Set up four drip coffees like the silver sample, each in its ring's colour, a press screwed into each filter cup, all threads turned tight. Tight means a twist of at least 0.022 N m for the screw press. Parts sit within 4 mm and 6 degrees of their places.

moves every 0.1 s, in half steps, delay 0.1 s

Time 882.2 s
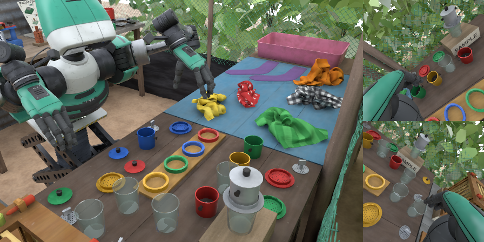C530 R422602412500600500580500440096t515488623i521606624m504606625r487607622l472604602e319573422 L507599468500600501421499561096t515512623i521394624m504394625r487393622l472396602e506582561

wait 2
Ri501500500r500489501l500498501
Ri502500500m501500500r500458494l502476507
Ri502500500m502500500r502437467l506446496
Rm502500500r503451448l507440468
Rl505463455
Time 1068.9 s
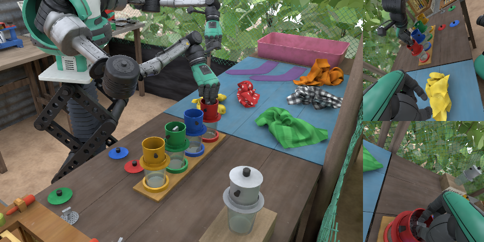C530 R525619493500600500552500415000t514537624i517555626m506545563r490543556l478542551e459578447 L531606584500600500506500600005t515468624i515439625m506456574r490460566l479461560e463561648

R497500499500472500500t506512496i501489496
R497496499
hold
R502498499
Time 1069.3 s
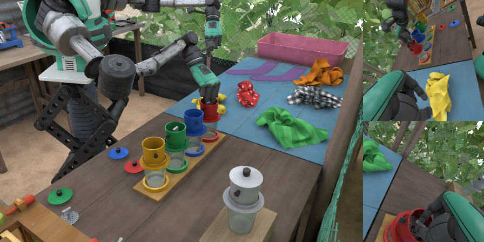C530 R524619492500600500565500424000t518537624i516555626m506545563r490543556l478542551e456576443 L531606583500600500506500600005t515468624i515439625m506456574r490460566l479461560e463561648

Rt501513496
R499498498
hold
hold
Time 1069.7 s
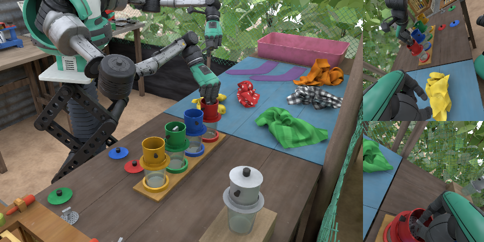C530 R525619492500600500565500424000t518537624i516555626m506545563r490543556l478542551e456576443 L531606584500600500506500600005t515468624i515439625m506456574r490460566l479461560e463561648

hold
Rt500509497i501491497
R500500500t500503499i500497499
Rt500499500i500501500
R500496500t500499500i500501500
R498486501t501498500i500502500
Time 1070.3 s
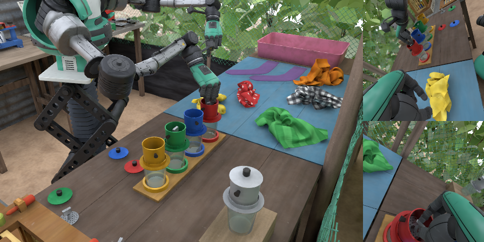C530 R525619492500600500565500424000t517536625i516556626m506545563r490543556l478542551e456576443 L531606584500600500506500600005t515468624i515439625m506456574r490460566l479461560e463561648

R498476501t501498500i500502500
R500468500t500496500i499505500m500500502r500499501l500499501
R500466500t498498500m500498504r500500503l501498503
R500478500m500499507r500498506l501498505
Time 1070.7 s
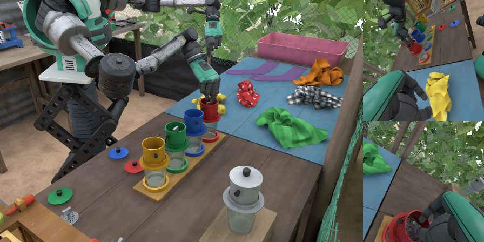C530 R525614492500600500565500424003t518533625i516559626m506545563r490543556l478541551e457574443 L531606584500600500506500600005t515468624i515439625m506456574r490460566l479461560e463561648

Rt498500500i500501500m500500504r500499503
Rm500500502r500497504
Rm500500502r500498503l500500502
R498498497t499499500i500501500r500499503
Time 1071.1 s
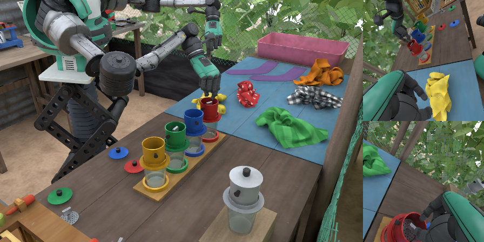C530 R525612492500600500565500424006t516532625i515562626m506543569r490541562l479539556e457574443 L531606584500600500506500600005t515468624i515439625m506456574r490460566l479461560e463561648

R494486480500498500500t500498500m500500502r500500502l500500502
R489474457500494500500t500498500m500500502
R480480429501490502500t500499500m500500502r500501502l501500502
R473492405501490502500m500500502e430470426
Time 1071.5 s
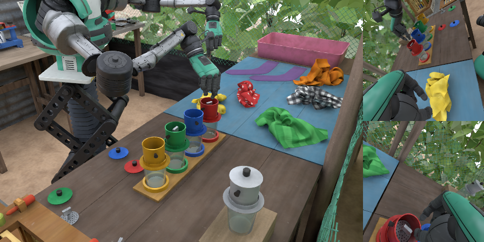C530 R524609488500600499566500425007t515530625i515563626m506543571r490539565l478539558e455572439 L531606584500600500506500600005t515468624i515439625m506456574r490460566l479461560e463561648

R470504396500490500500m500500502e417464425
R470508396500488500500
R472512396500488500500
R471514394500490500500
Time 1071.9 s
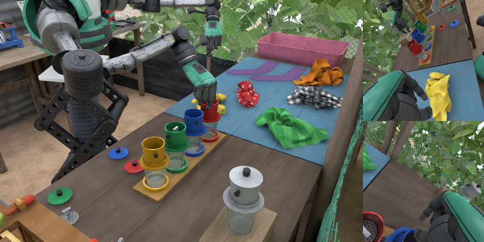C530 R518609466500600500572500431008t515530625i515563626m507543574r490540566l479539560e438565424 L531606583500600500506500600005t515468624i515439625m506456574r490460566l479461560e463561648

R470512396500490500500
R470512396500490500500
R468512397500490500500
R465514399500488500500
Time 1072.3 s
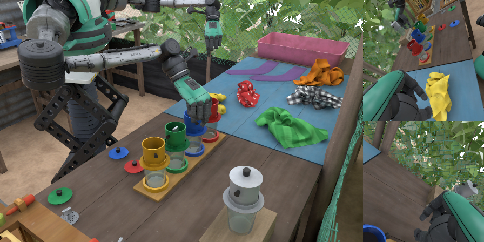C530 R512612444499600500577500437008t515530625i515563626m507543574r490540566l479539560e419555415 L531606584500600500506500600005t515468624i515439625m506456574r490460566l479461560e463561648

R457514402500488500500
R449512404500490500500
R442512409500490500500
R439512411502490499500
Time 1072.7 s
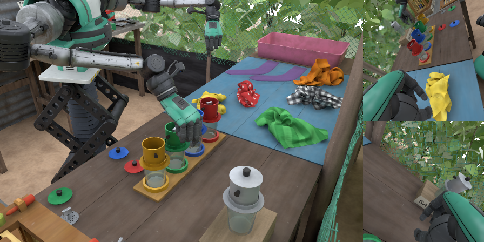C530 R503615422499600500582501443008t515530625i515563626m507543574r490540566l479539560e404543413 L531606583500600500506500600005t515468624i515439625m506456574r490460566l479461560e463561648

R436514413501490497500e444452513
R432512415499488498500
R431512416500488500500
R432514418501490502500
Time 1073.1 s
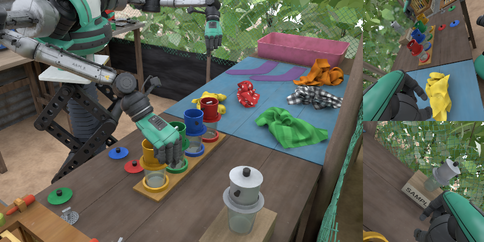C530 R490619404500600500587500451008t515530625i515563626m507543574r490540566l479539560e392532416 L531606584500600500506500600005t515468624i515439625m506456574r490460566l479461560e463561648

R432514418500490500500
R432514418500488500500e487480509
R432522418498490501500e481508503
R435536423498490501500
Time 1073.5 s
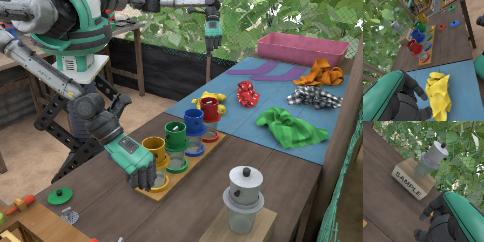C530 R475622386499600501591501458008t515530625i515563626m507543574r490540566l479539560e388525418 L531606584500600500506500600005t515468624i515439625m506456574r490460566l479461560e463561648

R445562438500488500500
R459580455500488500500
R476582475500490500500
R489568490498492501500
